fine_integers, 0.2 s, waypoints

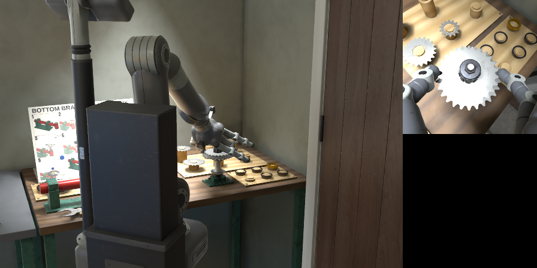R 568 27 121, 70 -4 -71, -4 -100 2, 97, tips 0 -63 176, 30 125 157, 0 57 179, -30 124 157. Base. Camera -1137 -600 683, 89 36 -26, 37 -93 -1
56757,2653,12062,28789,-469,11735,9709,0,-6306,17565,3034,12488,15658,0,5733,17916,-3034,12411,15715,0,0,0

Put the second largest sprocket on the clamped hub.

56739,2732,12157,28781,-447,11731,10589,0,-6696,17562,3034,12402,15712,0,6350,17912,-3034,12393,15723,60,0,3
